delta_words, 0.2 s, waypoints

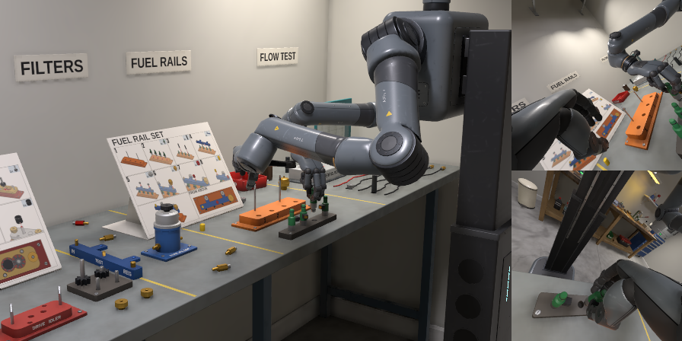R 167 453 1758, -1 100 2, 40 2 -92, 23, tips 17 27 123, 25 66 124, 6 67 125, -13 41 58. L -19 363 1581, -11 82 56, 15 57 -81, 32, tips 16 -22 124, 26 -71 125, 6 -71 125, -13 -40 67. Base. Camera 544, 0 21 98, 100 0 0

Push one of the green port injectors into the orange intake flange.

R left 4 up 3 away 5 cw 9 close 15t505539482i498479492m500478490r500501498 L right 0 close 1t500500500i500500500m500500500r500500501 B500500500
